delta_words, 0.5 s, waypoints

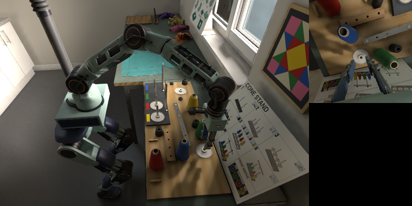R 203 630 441, -1 100 0, -6 0 100, 40. Base. Camera 727, -2 67 74, 100 3 0

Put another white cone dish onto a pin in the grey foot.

R right 4 down 58 away 3 tipaway 0 B500500500
